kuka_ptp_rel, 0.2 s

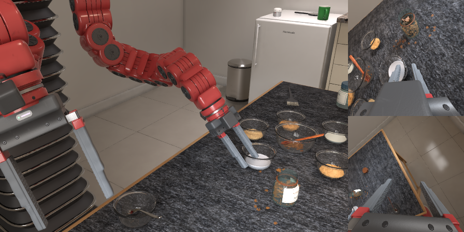R joints -13 22 35 17 53 -39 -157, 683 -357 1007, 43 6 -90, -53 -79 -30, 80. L joints -24 6 29 26 36 -29 9, 688 165 815, 63 11 -77, -27 -90 -34, 30. Torso joints 632. Camera 1006 -560 1296, -55 72 -42, 79 61 -1

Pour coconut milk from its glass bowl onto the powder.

L: GRIP(0.3)
